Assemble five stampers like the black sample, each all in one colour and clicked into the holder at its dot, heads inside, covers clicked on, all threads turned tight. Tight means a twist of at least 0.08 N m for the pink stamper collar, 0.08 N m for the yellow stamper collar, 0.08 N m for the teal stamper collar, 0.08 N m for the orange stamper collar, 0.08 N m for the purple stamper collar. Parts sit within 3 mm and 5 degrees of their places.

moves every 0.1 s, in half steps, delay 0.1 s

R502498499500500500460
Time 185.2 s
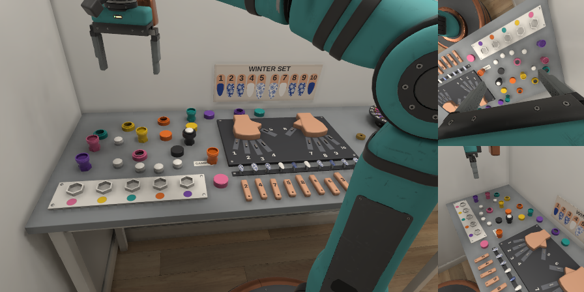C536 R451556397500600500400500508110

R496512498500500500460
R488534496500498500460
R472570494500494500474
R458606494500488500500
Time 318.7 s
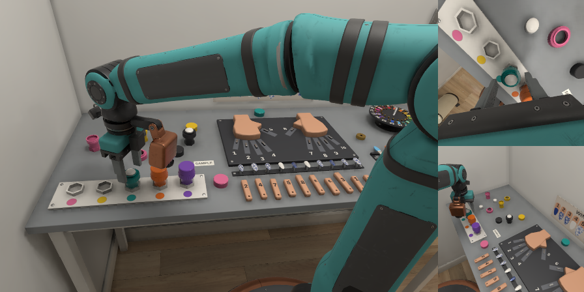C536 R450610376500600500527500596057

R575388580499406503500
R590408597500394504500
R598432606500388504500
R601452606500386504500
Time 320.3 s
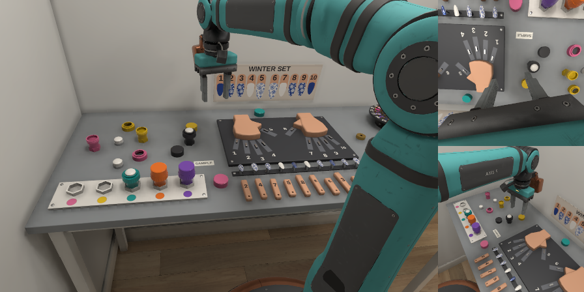C536 R504589437505600492417500444057

R607500612500366496500
R609504615500366496500
R610516620501366494500
R611530622501366494500
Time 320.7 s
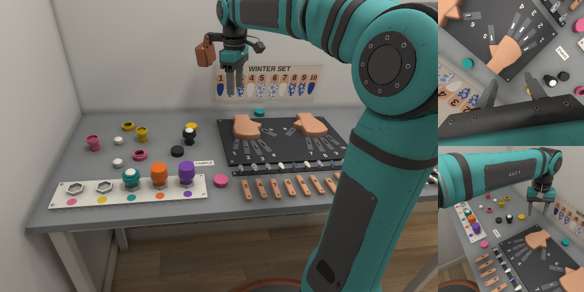C536 R520589454510599497473500404057

R608552621501368494500
R605576616503370493500
R593600605503378493500
R574616583504392495500
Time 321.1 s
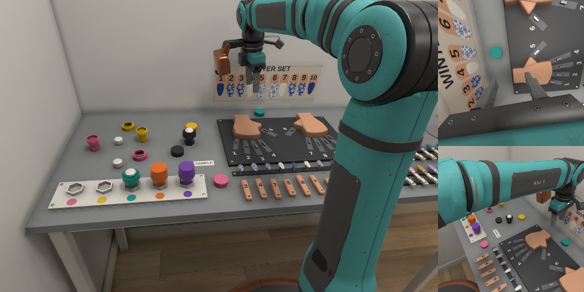C536 R536598473512599506542500409057

R552620559504412495500
R531606534503438498500
R515582516503462498500
hold
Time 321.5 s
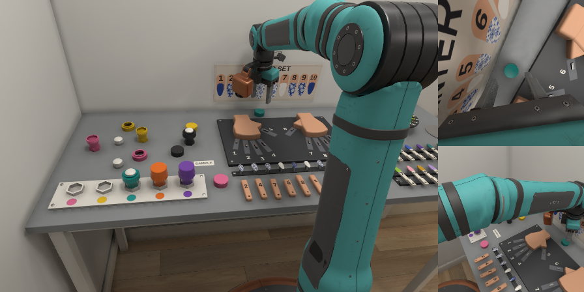C536 R544614482510599512576500435057

R502522499
R501506497500498500500
hold
hold
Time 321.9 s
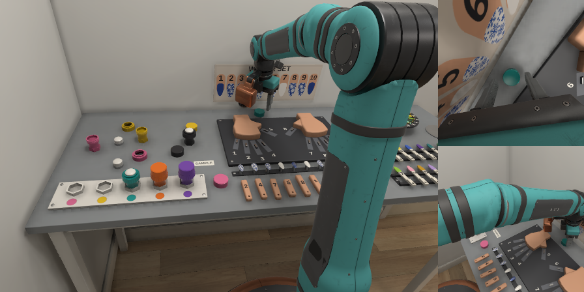C536 R545620483509599513581500441057

hold
R499508498
R499520498
R499530498
R499532498
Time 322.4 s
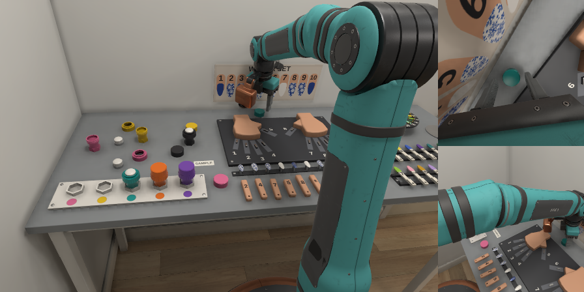C536 R545622483509599513581500441057

R499526498
R501520497
hold
hold
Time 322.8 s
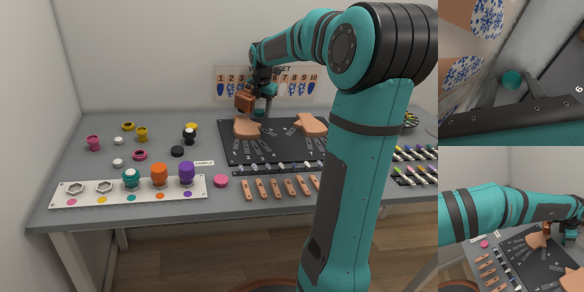C536 R545626483509599513581500441057

hold
R500498500500500500460
R500498500500500500460
R500498500500500500460
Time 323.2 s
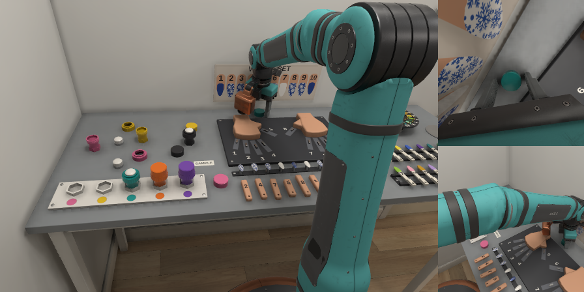C536 R545627483509599513581500441040

R501498497500500500490
R501498497500500500490
R501498497500500500490
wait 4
R500472496
R495442492
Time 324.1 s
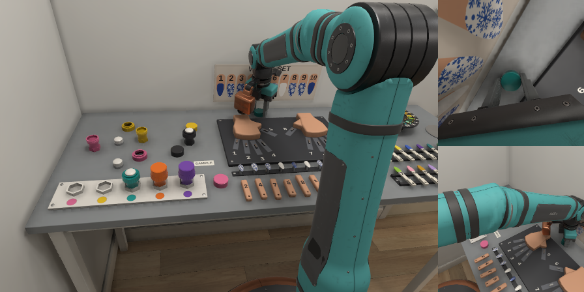C536 R545626483509599513581500441039

R478406473
R459386450
R433386424
R413398401
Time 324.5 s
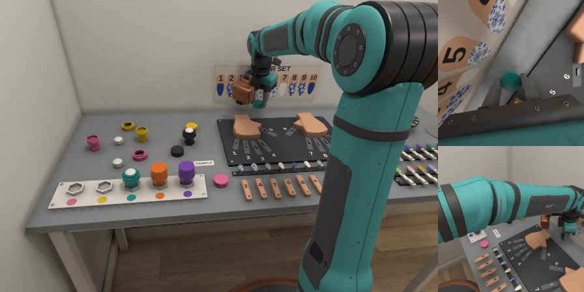C536 R540611477509599513581500441039

R398422385
R392442375
R387464368
R383478366
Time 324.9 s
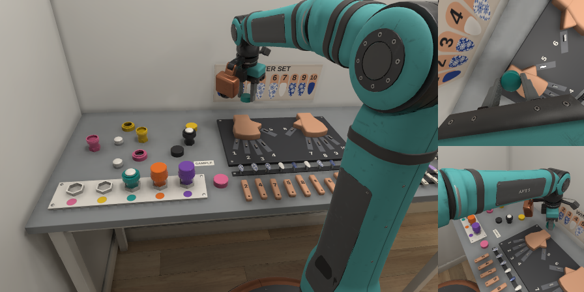C536 R524601459510599513581500441039

R382490364
R381496365
R381498365
R380498363
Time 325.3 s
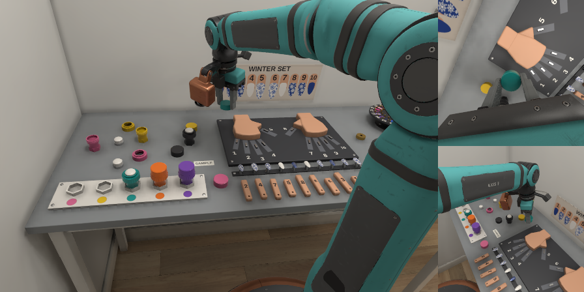C536 R505600439510599513581500441039

R381500362
R381500362
R382500364
R381500365
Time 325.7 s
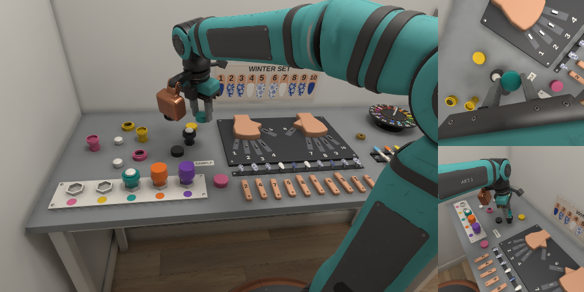C536 R489600421510599513581500441039

R380502363
R380504363
R380508363
R382512364
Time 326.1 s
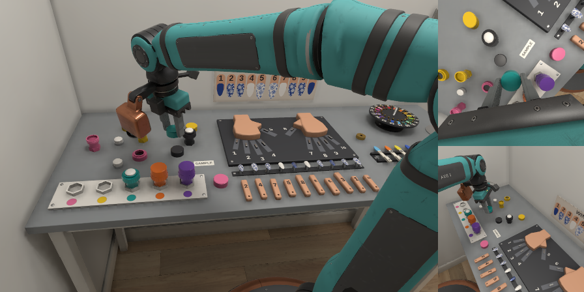C536 R471600400510599513581500441039

R388522372
R400530384
R422538412
R449542438
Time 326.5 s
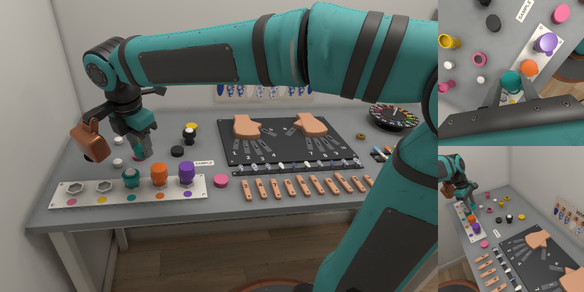C536 R453604380510599513581500441039

R471534466
R486520483
hold
hold
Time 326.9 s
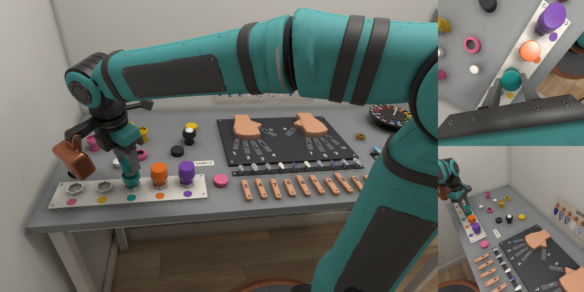C536 R449609376509599513581500441039

hold
R501508497
R501518497
R501522497
R502522499
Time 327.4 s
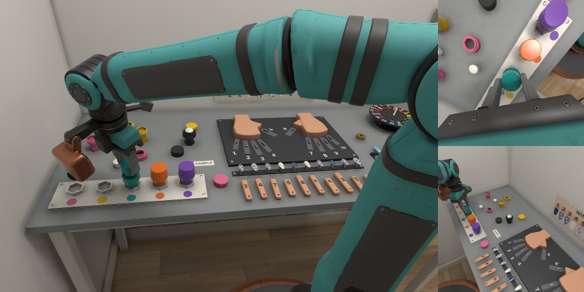C536 R449610376509599513581500441039

R503522498
R502524499
R502524499
R503526501
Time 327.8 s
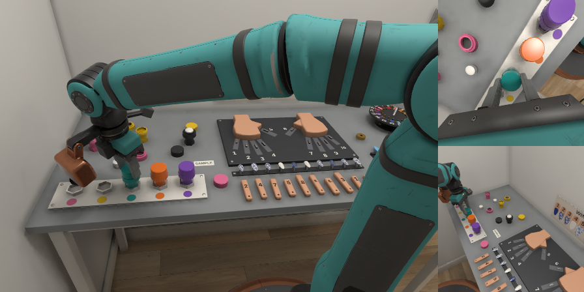C536 R449613376509599513581500441039

R503526501
R502526499
hold
hold
R502524499
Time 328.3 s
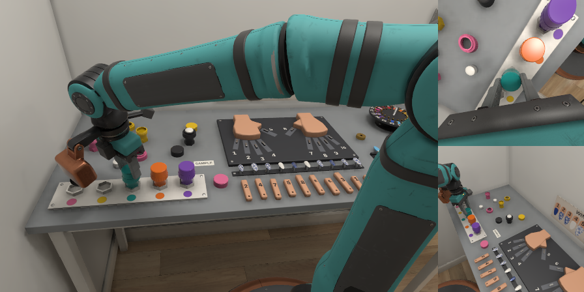C536 R449614376509599513581500441039

hold
R502522499
R502516499
R502508499
R501500497
R501496497
R501494497
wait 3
R501494497500500500515
hold
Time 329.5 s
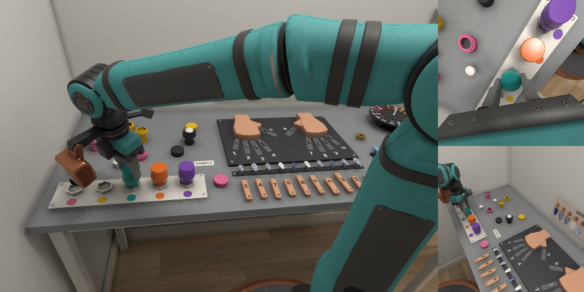C536 R449613376509599513581500441052

hold
hold
R503486501
R502466503500502500500
R498448527498516501500
